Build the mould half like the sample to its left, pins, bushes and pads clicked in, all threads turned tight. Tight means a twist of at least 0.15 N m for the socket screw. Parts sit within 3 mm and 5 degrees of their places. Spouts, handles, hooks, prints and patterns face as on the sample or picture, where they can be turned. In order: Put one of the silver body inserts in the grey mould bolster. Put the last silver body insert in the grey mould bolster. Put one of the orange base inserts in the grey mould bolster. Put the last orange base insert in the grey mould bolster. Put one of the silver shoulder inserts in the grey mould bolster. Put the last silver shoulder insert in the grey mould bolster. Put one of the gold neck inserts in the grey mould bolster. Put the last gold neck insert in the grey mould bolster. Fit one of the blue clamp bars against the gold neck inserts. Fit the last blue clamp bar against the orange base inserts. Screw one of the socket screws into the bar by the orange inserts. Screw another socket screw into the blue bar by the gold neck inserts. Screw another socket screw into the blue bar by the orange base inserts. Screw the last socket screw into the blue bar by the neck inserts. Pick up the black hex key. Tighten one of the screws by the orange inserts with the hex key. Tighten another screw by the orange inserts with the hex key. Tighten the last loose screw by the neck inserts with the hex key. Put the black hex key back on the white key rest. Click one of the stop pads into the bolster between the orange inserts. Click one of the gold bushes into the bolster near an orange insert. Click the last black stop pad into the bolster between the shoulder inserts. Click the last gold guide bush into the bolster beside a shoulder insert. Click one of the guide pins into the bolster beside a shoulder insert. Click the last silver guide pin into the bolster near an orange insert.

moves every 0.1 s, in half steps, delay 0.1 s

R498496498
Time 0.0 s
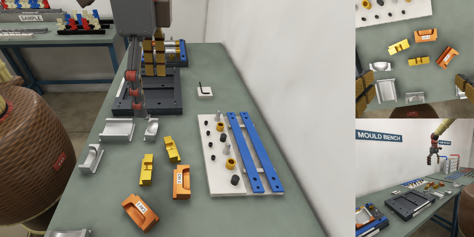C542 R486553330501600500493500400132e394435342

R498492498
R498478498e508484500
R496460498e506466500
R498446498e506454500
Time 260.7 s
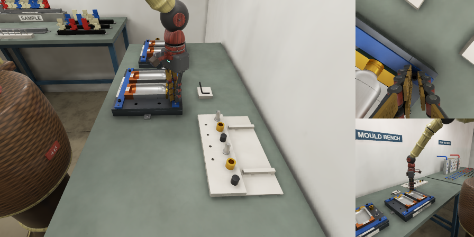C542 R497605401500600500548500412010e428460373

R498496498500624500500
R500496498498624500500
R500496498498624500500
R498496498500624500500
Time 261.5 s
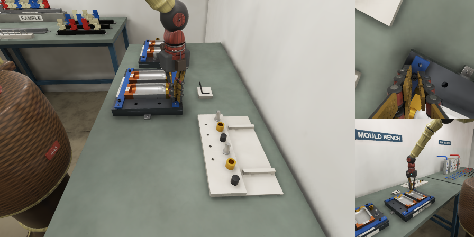C542 R497604401500600500407500464011e428460374

R498498496500558500500
R498498496500530500500
hold
hold
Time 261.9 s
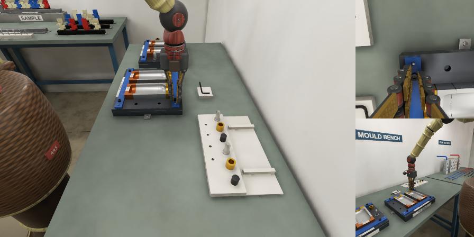C542 R496605401500600500400500499010e428460374

hold
R498498498500500500510
R498498498500500500508
hold
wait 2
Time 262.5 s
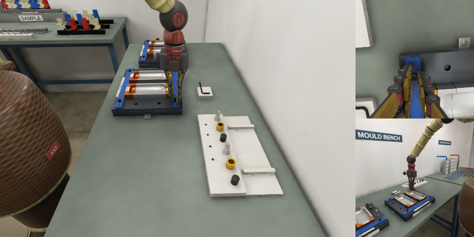C542 R497604401500600500400500499012e428460374

hold
hold
R496498498
hold
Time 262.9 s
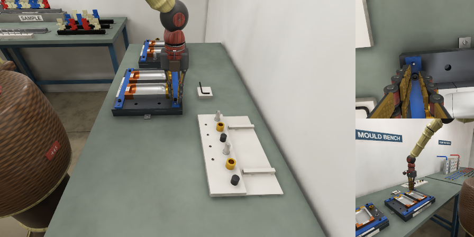C542 R497604401500600500400500500018e428460374

hold
R498492498
R498484498
R498478498
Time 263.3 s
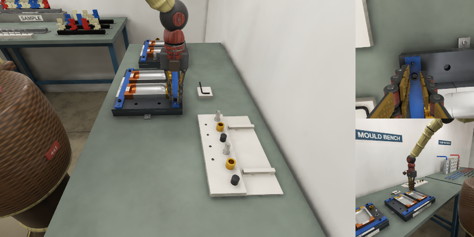C542 R497603401500600500400500499019e427459373

R496480498
R496486498
hold
hold
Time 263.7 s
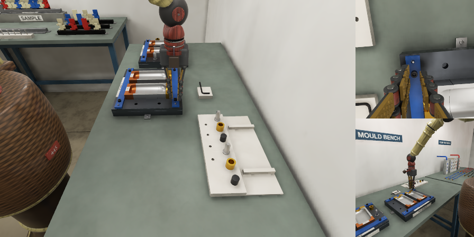C542 R496601401500600500400500499018e426458373

hold
R498484498
R498472498500498500500
R502466504498488498500
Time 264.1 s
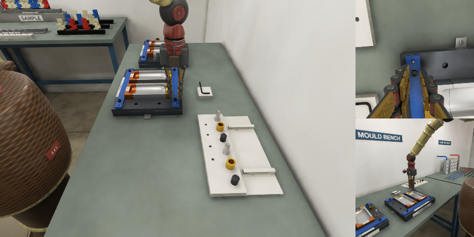C542 R497599401500600500400500499019e426456373

R504472510496472496500
R512482522494448492500
R518492530490428490500
R522498540486410488500
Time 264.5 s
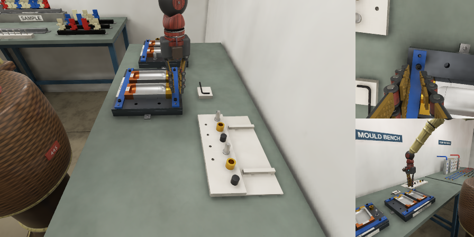C542 R499595404505600498404504473019e424455374

R524496544482402488500
R524494546478398490500
R524494544476398492500
R524496544472398494500
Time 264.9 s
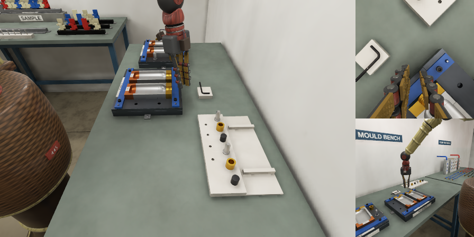C542 R505595415517598490451499413018e424457383

R526496544470398494494
R524496546466400496500
R524496546464400498500
R524496544460402500500
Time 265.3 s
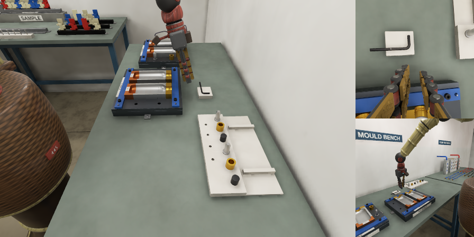C542 R510595424529594483520477405016e424461391

R526496544458404500500
R526494544454406502500
R524494544452408504500
R522498544450414506500
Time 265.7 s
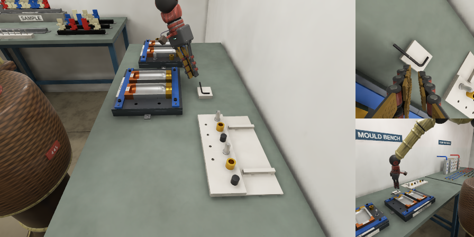C542 R516595434541588477573454449013e425465399

R520506538454422506500
R516522530462440504500
R510534518474458502500
R504544508486478502500
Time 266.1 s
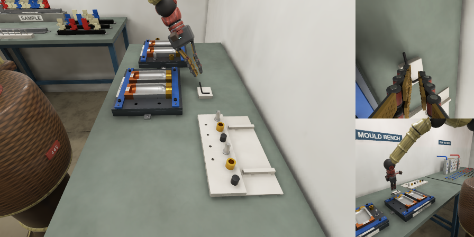C542 R520599440548584473586450496013e426470405

R500542502
R498534498500498500500
R498520498
hold
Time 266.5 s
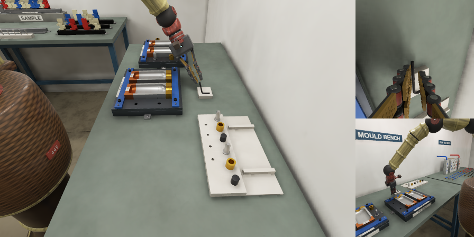C542 R520607441549583473587450504013e428478408

hold
hold
hold
R498498500
R498500504
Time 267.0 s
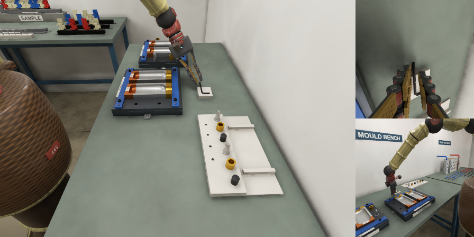C542 R520608441549583473587450504013e428478408

R496500510
R496500512
R500502510
R502508502
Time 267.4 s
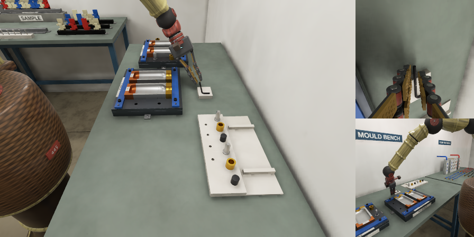C542 R520609443549583473587450504013e428480410

R506514496
R510516492
R508512492
R504508494
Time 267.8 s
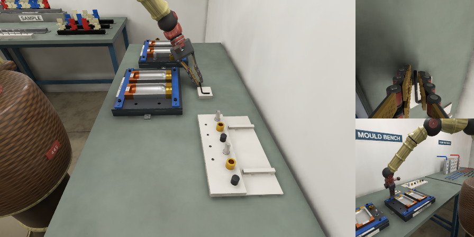C542 R522612443549583473587450504013e430483410

hold
hold
R498496498500498500488
hold
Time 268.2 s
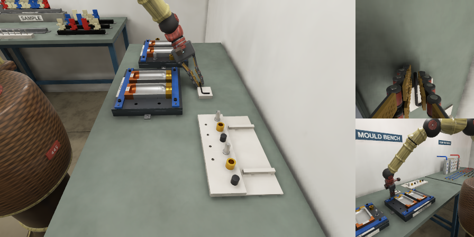C542 R523613443549583473587450504012e430484410

hold
hold
hold
hold
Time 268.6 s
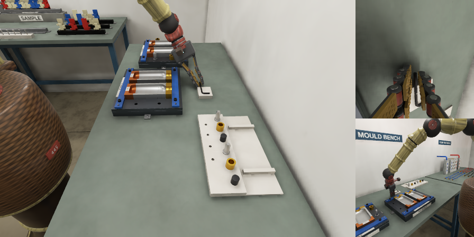C542 R523613443549583473587450504006e430484410

hold
hold
hold
hold
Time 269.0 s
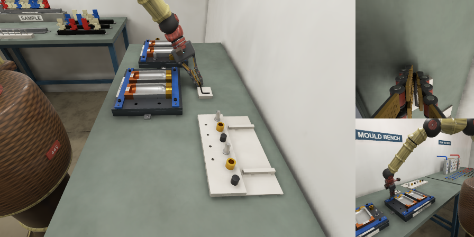C542 R523613443549583473587450504005e430484410

hold
hold
R498486498
R498474498
R498452498
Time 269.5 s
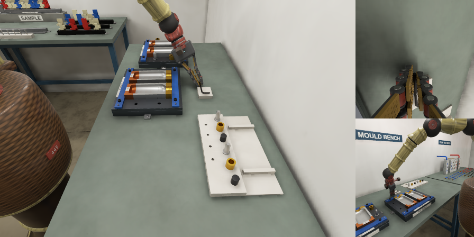C542 R523611443549583473587450504005e430482410

R496438496
R498426498
R498426498
R498424498
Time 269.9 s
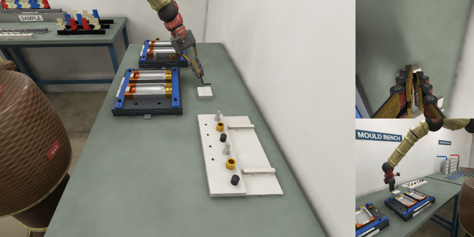C542 R522598443549583474587450505005e427473407

R498424498500502500500
R498430494504504502500
R496444488510506504500
R496462478522512508500
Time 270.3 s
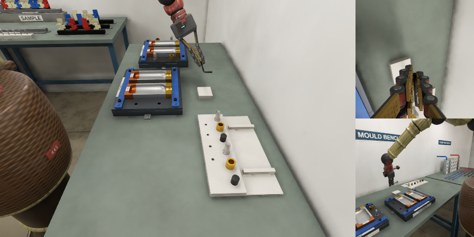C542 R522586442548584474587451502005e425466405

R492478466532520514500
R492490456542526520500
R492496452548532524500
R490498448550534528500
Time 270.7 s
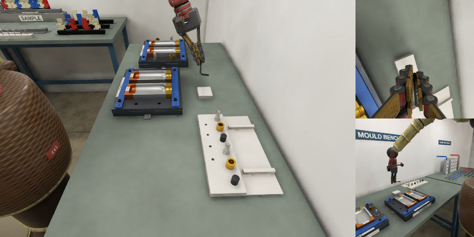C542 R521583436536593489590462479005e425458395

R490498448548536532500
R490498450546536536500
R492496452546536538500
R490496450544536538500
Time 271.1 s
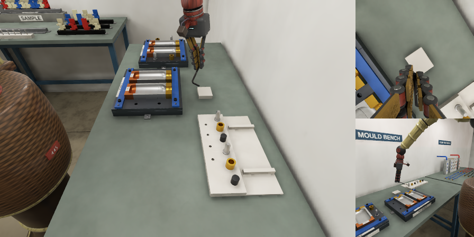C542 R520583425516598515585494448005e430453381

R490496448544536540500
R490496448544534542500
R492496450542534542500
R492496450540532542500
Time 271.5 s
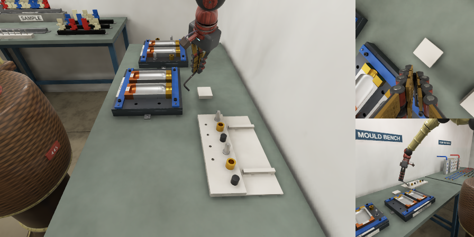C542 R518583414495589546563538432005e440457364

R490494448538532544500
R490494448536530548500
R490496448536526550500
R492498450534524550500
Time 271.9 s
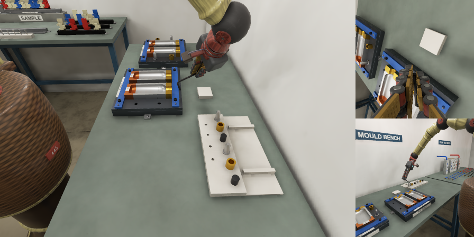C542 R517582404481570569531571437005e448467351

R492500452530520548500
R492514460524516540500
R492530470518510530500
R492548484510506518500
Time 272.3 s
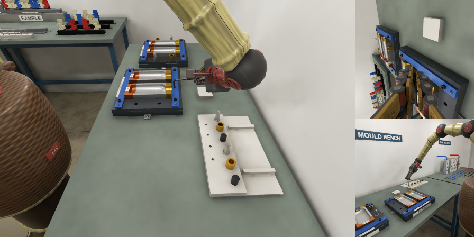C542 R516585396473550582502586449005e456480342

R496554494
R496546500
R496530498
R496512498500500500500
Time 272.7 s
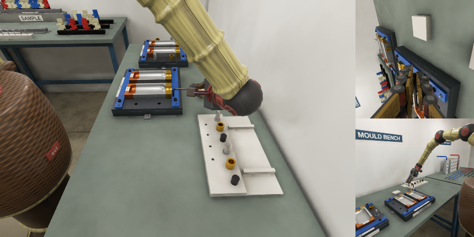C542 R516595395472548583498587450005e459488341

hold
R498496498
hold
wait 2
R500496502
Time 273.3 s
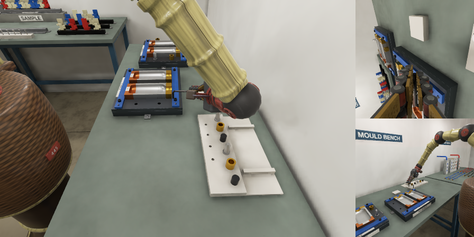C542 R516596395472547583498587450005e459489341

R502498506
R504502512
R506508514502498502500
R506508512
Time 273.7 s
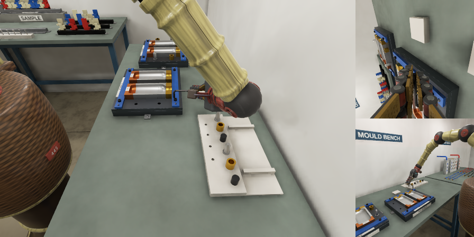C542 R517596397472547583498587450005e460490342

R504506508
hold
hold
R496498496
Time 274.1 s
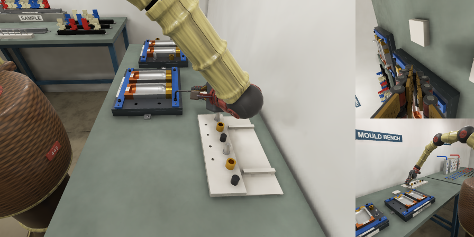C542 R518598399471546584498587451005e461493343

R498502498
R498506498
R498504498
hold
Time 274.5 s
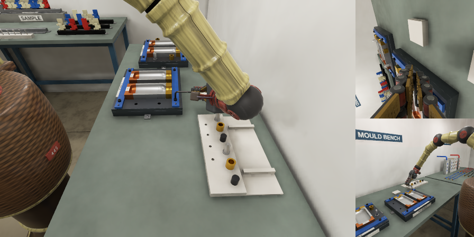C542 R518600399470546583498587451005e462495343

hold
hold
R498496500500500500510
R498496500500500500508
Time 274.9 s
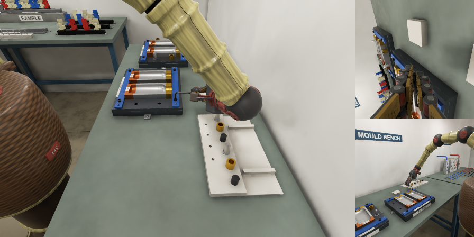C542 R518600399470547583498587451005e461495343

hold
Re500524498
hold
hold
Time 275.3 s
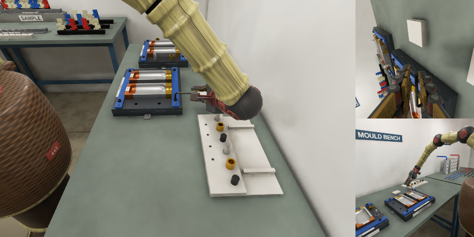C542 R518600399470547583498587451014e461495343

R498494494
R500492488
R502486482
R504482476498500498500
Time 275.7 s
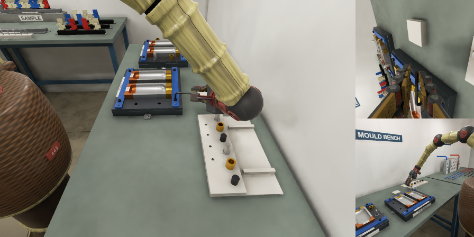C542 R518599397470547583498587451014e461495342

R500482478490500496500
R494486488480502496500
R484488500470502494500
R478490508462502492500
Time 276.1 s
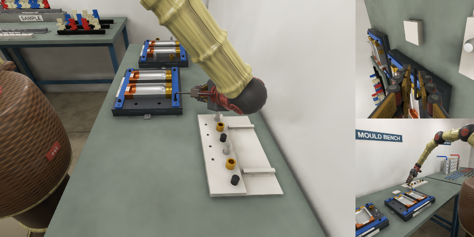C542 R518597395473557577500580440014e458486343

R476490510458504488500
R476490510456504488500
R474490508454504488500
R476490508454504488500
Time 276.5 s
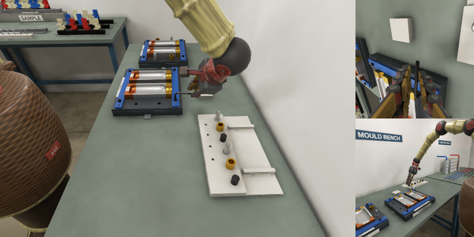C542 R513596397480580557503559419014e449469352

R474490508454506488500
R474490508454506488500
R474490508454506488500
R476488506456506486500
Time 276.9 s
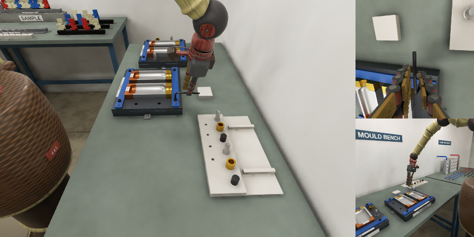C542 R509594399490595529503530405014e439457363

R478490506458506486500
R480490506464504488500
R484492504472504492500
R490492500480502494500
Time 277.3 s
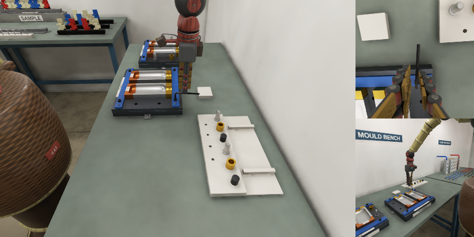C542 R505593401499600505500505400014e432452372

R494494498490502496500
R496496498496500498500
R496496498
hold
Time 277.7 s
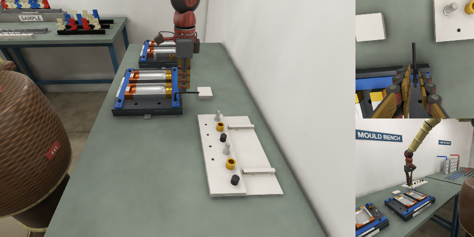C542 R504593401500600500500500400014e431452374

hold
hold
hold
hold
